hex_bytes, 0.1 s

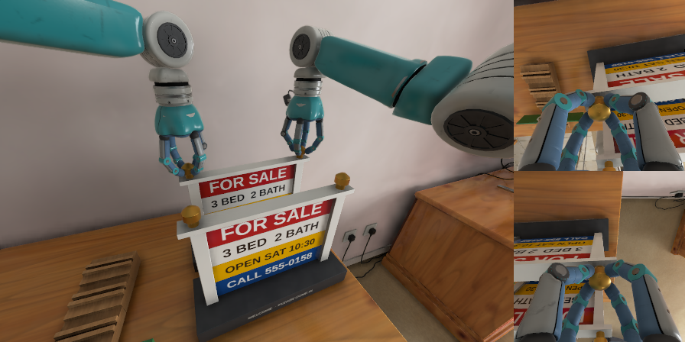R 111 176 440, 0 100 -1, 90 0 -44, 22, tips 0 -17 122, 18 0 123, 0 18 122, -17 0 123. L -143 178 340, -1 100 0, 54 0 84, 22, tips 0 17 122, 17 0 123, 0 -18 122, -18 0 122. Base. Head -12 29. Camera 440, 0 48 88, 100 0 0

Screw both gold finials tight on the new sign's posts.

8008008007FD8006C6CD48007EF8028108008028008118027EF8008038008008008017FF6B6CDC8008118008128008018007EE8007EE800800800800800800800
